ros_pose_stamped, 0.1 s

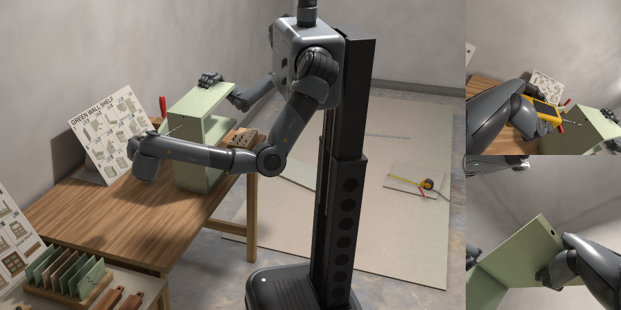R 346 -306 348, 74 67 -8, 4 7 100, 11, tips 17 32 123, 25 59 124, 6 60 124, -14 60 121. L 574 95 340, -54 -79 -28, -83 56 1, 35, tips 15 -21 123, 26 -72 125, 6 -73 125, -15 -69 121. Base. Camera 558 1568 1092, -14 -86 -48, -98 17 -1
right_pose: {position: {x: 0.3460, y: -0.3064, z: 0.3480}, orientation: {x: 0.289, y: 0.674, z: 0.619, w: 0.281}}
right_gripper: {position: 0.0109}
right_thumb: {thumb_x: 0.0168, thumb_y: 0.0323, thumb_z: 0.1232}
right_index: {index_x: 0.0246, index_y: 0.0594, index_z: 0.1242}
right_middle: {middle_x: 0.0056, middle_y: 0.0599, middle_z: 0.1241}
right_ring: {ring_x: -0.0137, ring_y: 0.0599, ring_z: 0.1208}
left_pose: {position: {x: 0.5744, y: 0.0951, z: 0.3399}, orientation: {x: 0.376, y: -0.707, z: 0.278, w: 0.531}}
left_gripper: {position: 0.0347}
left_thumb: {thumb_x: 0.0147, thumb_y: -0.0213, thumb_z: 0.1231}
left_index: {index_x: 0.0258, index_y: -0.0719, index_z: 0.1247}
left_middle: {middle_x: 0.0056, middle_y: -0.0732, middle_z: 0.1249}
left_ring: {ring_x: -0.0145, ring_y: -0.0687, ring_z: 0.1210}
base: {forward: 0.0000, left: 0.0000, turn_left: 0.000}

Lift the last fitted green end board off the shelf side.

right_pose: {position: {x: 0.3364, y: -0.3207, z: 0.3356}, orientation: {x: 0.294, y: 0.654, z: 0.638, w: 0.282}}
right_gripper: {position: 0.0002}
right_thumb: {thumb_x: 0.0280, thumb_y: 0.0845, thumb_z: 0.0870}
right_index: {index_x: 0.0218, index_y: 0.0289, index_z: 0.1066}
right_middle: {middle_x: 0.0056, middle_y: 0.0435, middle_z: 0.1155}
right_ring: {ring_x: -0.0128, ring_y: 0.0513, ring_z: 0.1175}
left_pose: {position: {x: 0.5651, y: 0.0765, z: 0.3355}, orientation: {x: 0.373, y: -0.691, z: 0.288, w: 0.548}}
left_gripper: {position: 0.0200}
left_thumb: {thumb_x: 0.0257, thumb_y: -0.0763, thumb_z: 0.0921}
left_index: {index_x: 0.0228, index_y: -0.0380, index_z: 0.1116}
left_middle: {middle_x: 0.0056, middle_y: -0.0522, middle_z: 0.1175}
left_ring: {ring_x: -0.0155, ring_y: -0.0605, ring_z: 0.1188}
base: {forward: 0.0001, left: 0.0000, turn_left: 0.000}
